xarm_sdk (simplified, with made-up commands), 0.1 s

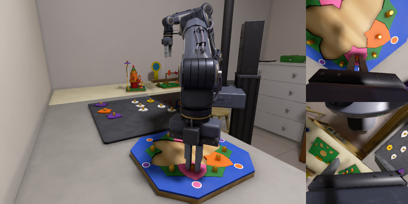R 342 -90 281, 0 0 -100, 0 100 0, 110. L 79 795 34, 0 0 -100, -99 15 0, 11. Base. Camera 56 1183 304, 29 -92 -27, -95 -30 -2
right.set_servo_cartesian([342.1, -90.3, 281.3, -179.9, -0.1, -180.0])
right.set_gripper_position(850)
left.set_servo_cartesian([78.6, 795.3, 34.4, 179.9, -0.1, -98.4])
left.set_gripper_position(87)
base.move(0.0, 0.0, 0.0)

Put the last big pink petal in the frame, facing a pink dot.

right.set_servo_cartesian([342.0, -90.2, 281.4, -179.9, 0.0, -180.0])
left.set_servo_cartesian([78.4, 795.0, 35.3, 179.8, 0.2, -98.5])
left.set_gripper_position(218)
